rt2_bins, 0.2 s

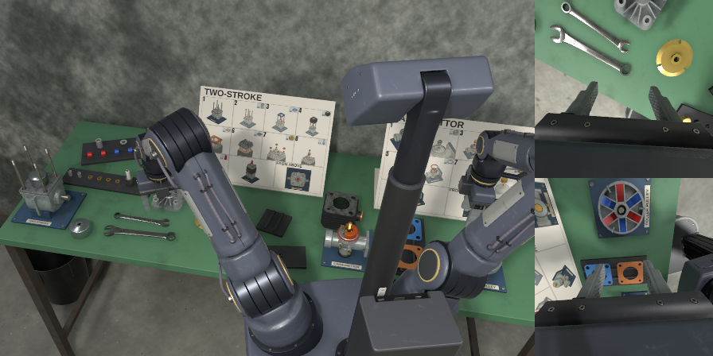R 283 -350 202, 0 0 -100, -97 26 0, 56. L 434 427 151, 12 2 -99, 19 -98 0, 76. Base. Camera -546 266 1137, 73 -9 -68, -10 -99 2

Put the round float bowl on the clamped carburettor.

0 128 128 128 128 128 128 124 135 166 125 129 125 144 78 128 128 128
